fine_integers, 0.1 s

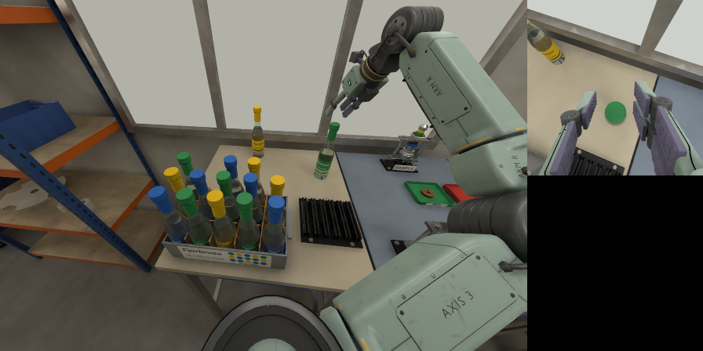R 823 -170 284, 53 20 -82, 35 -94 0, 46. Base. Head 6 42. Camera 239 9 506, 74 8 -67, 11 -99 0
82291,-17009,28408,-28543,-5120,-8874,4559,0,0,0,1058,7348

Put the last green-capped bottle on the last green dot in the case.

82284,-17014,28219,-28540,-5125,-8892,4559,-23,14,-1,1044,7337
